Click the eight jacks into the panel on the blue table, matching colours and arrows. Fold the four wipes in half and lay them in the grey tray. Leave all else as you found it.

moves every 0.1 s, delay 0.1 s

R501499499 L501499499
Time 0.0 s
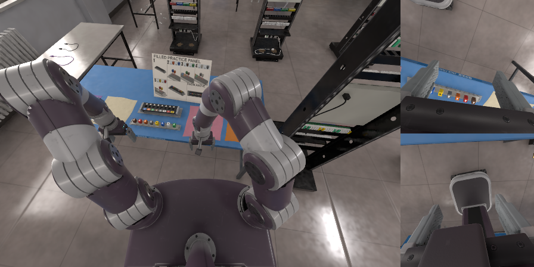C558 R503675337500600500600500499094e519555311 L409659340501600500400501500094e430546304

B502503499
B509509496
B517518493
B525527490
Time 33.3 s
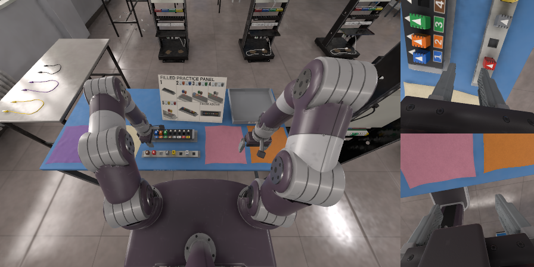C558 R562664329500600500600500499094e556543302 L428696352501600501499501400040e433572327

L484508479
L489514484
L494517491
L498518496
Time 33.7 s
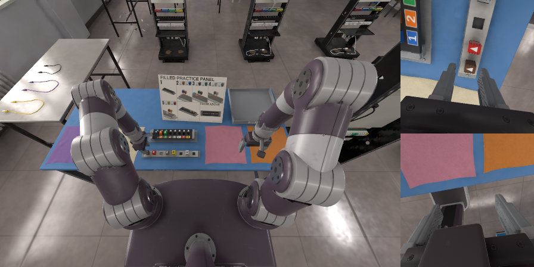C558 R562664329500600500600500499094e556543302 L422700344501600500499500400040e428576326

L500516498
L500511499
L500505500
hold
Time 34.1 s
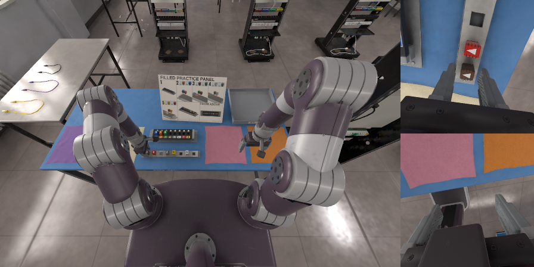C559 R562664329500600500600500499094e556543301 L422706343500600500499500400040e427580328

hold
L500499499500500500460
hold
hold
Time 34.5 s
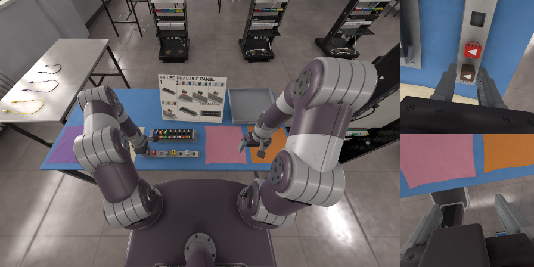C558 R562664329500600500600500499094e556543302 L422707343500600500499500400021e427581328

hold
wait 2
L501494499
L501489499
L500484499
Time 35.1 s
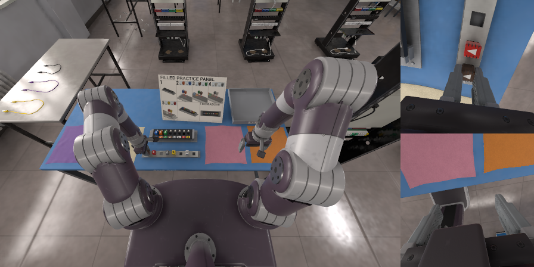C558 R562664329500600500600500499094e556543301 L422706343500600500499500400021e427580328

L500481499
L502478500
L505476504
L511480510
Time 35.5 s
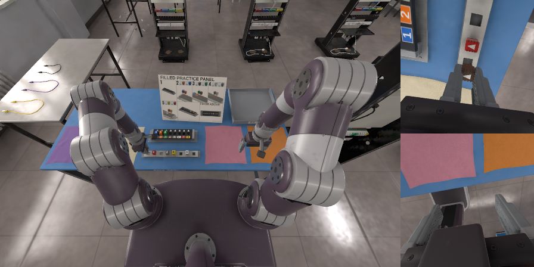C558 R562664329500600500600500499094e556543302 L422698344500600500499500400021e429573325

L517485517
L522492522
L525497524
L525499524
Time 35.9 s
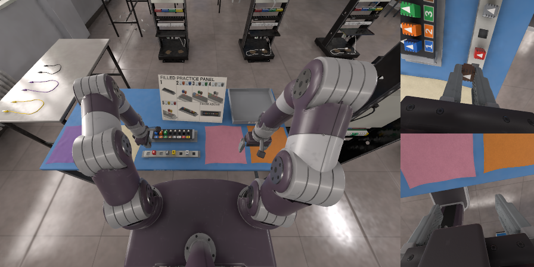C558 R562664329500600500600500499094e556543302 L430691352500600500499500400021e438569327

L525499524
L525499525
L525499525
L524500523
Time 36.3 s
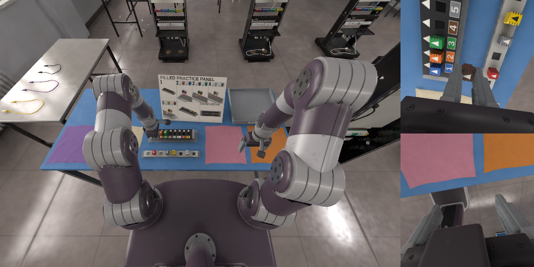C558 R562664329500600500600500499094e556543301 L441692363500600499499499400021e446572331

L522500522
L520500520501500500500
L518502518
L512509512
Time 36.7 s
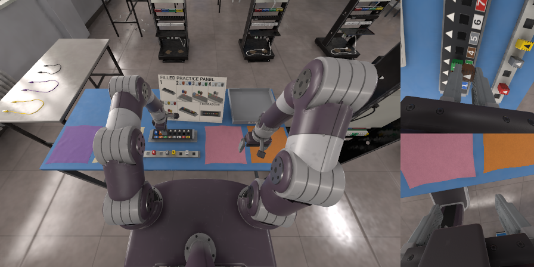C559 R562664329500600500600500499094e556543301 L450692372500600500499500400021e452576334

L507514507
L503514503
L501511500
hold
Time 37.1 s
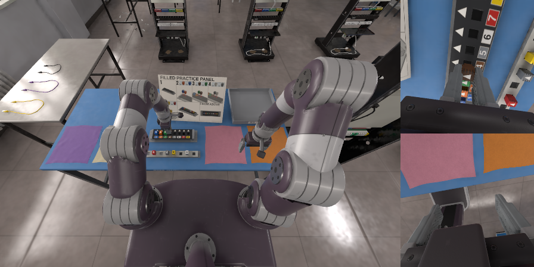C559 R562664329500600500600500499094e556543301 L453698375500600500499500400021e453582337

L500501499
hold
hold
L499500499
L499502499
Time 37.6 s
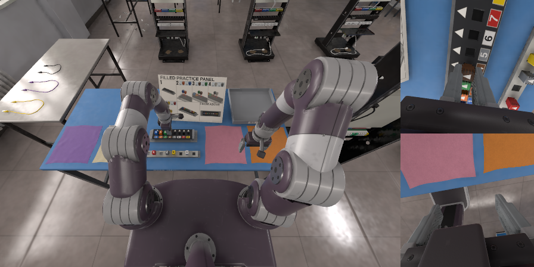C559 R562664329500600500600500499094e556543301 L453699375500600500499500400021e453582337

L499503499
L500504499
L500504499
L500505499
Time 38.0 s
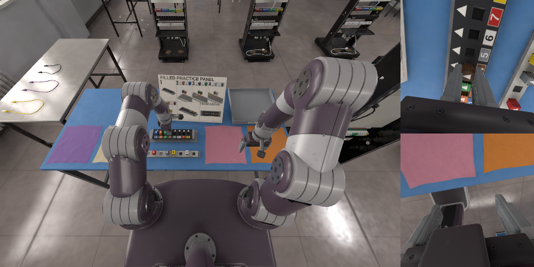C559 R562664329500600500600500499094e556543301 L453700375500600500499500400021e453584337

L500507499
L500509499
L500511499
L500513499
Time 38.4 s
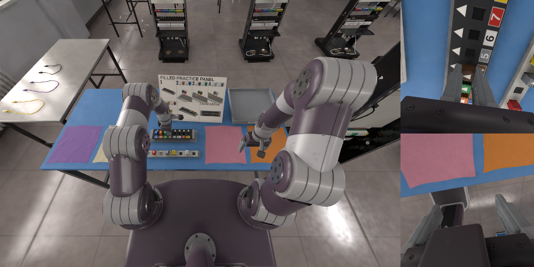C558 R562664330500600500600500499094e556543303 L453702376500600500499500400021e453585339

hold
hold
L500506499
L500503499
